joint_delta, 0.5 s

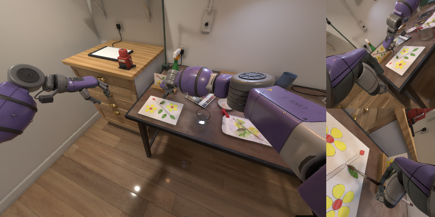R joints 104 29 -94 61 43 -46 19, 719 -226 64, 18 -47 -86, 90 43 -4, 0, tips 17 37 106, 19 54 108, 6 45 63, -10 43 56. L joints 83 38 -39 80 89 -66 -39, 619 131 190, 13 -25 -96, -45 85 -28, 32, tips 15 -23 124, 21 -70 126, 4 -70 125, -13 -71 122. Torso joints 392. Base. Camera 176 -23 522, 66 -19 -72, -28 -96 0

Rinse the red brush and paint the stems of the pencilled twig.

R497387521296569553389500t500511495i503487490m500500500r500500500 L500500500501500500501500t500500500m500500500r500500500 B500500500
